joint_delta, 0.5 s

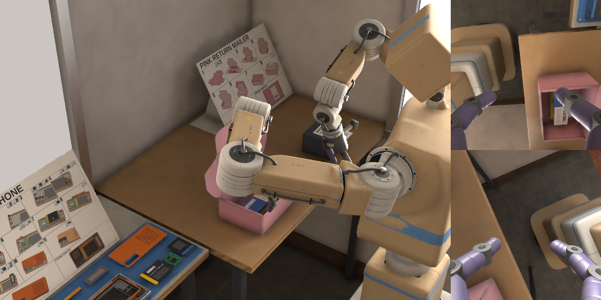R joints 105 2 -118 102 -76 18 32, 307 -171 924, -14 -28 -95, -90 44 0, 59, tips 0 -38 146, 0 37 146. L joints 101 37 -90 108 -84 13 -19, 374 207 1007, -1 -18 -98, 100 -4 0, 72, tips 0 44 146, 0 -44 146. Torso joints 537. Base. Camera -371 1386 2135, 48 -67 -57, -81 -58 0

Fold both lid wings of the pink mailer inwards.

R460521568497422465490501t500500500i500500500 L508502501510501501509499t500500500i500500500 T449 B500500500
